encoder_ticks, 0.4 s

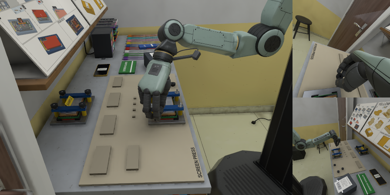R joints 10 11 94 29 -79 -49, 616 13 79, 2 1 -100, 77 64 3, 17, tips 19 38 149, 31 75 150, 8 73 150, -14 52 67. Torso joints 731. Base. Camera 853 602 504, -28 -82 -50, -94 34 -3
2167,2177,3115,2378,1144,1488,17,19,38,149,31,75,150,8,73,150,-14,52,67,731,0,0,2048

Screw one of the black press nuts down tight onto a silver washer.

2237,2283,2997,2479,952,1194,2,19,49,146,30,71,149,8,67,148,-14,51,67,731,0,0,2048
